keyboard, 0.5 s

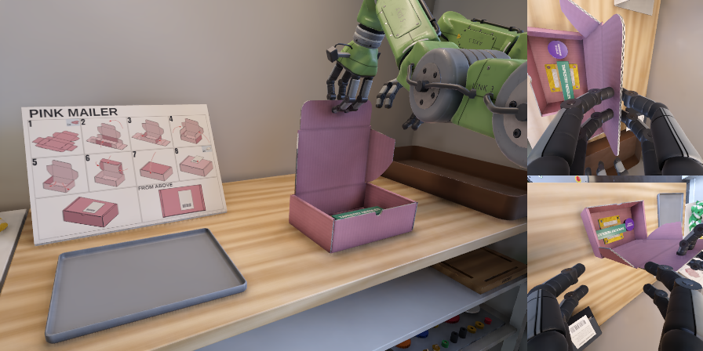R 354 93 876, -49 84 -23, -82 -54 -19, 84, tips 18 -50 147, 18 50 147, -18 51 146, -18 -50 146. L 184 70 809, -20 91 37, -42 -42 81, 0, tips 19 7 146, 18 -9 146, -18 -9 146, -18 7 146. Base. Camera 353, 1 29 96, 100 -3 0

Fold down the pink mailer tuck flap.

R> r1 s1 L> d18 f10 s33 i16 j8
